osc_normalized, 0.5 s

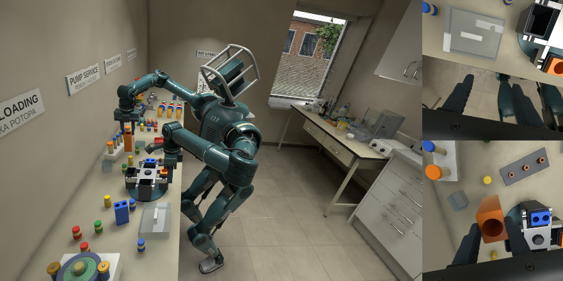R 498 -140 247, 1 -1 -100, -98 21 -1, 36. L 359 201 215, 0 0 -100, -28 -96 0, 56. Base. Camera 534 849 762, -41 -78 -48, -91 39 14

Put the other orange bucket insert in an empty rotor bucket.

[0.023, 0.708, -0.016, -0.006, -0.011, -0.086, 0.42, 0.000, 0.000, 0.000, 0.000, 0.000, 0.000, -0.03, 0.000, 0.000, 0.000]
